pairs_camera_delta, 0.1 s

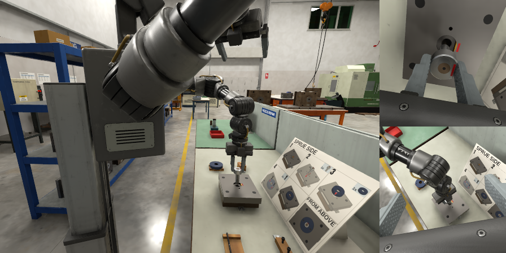R 163 -218 521, 42 40 82, 86 11 -49, 110. L 220 193 788, 0 97 23, 100 2 -5, 33. Base. Camera 515, 0 -97 -23

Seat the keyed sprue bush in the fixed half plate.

R: position x=+0 y=+0 z=+0 rotation rx=+0.0 ry=+0.0 rz=-0.1 | L: position x=+1 y=+3 z=+1 grip=-13 | base forward=+0 left=+0 turn_left=+0.0
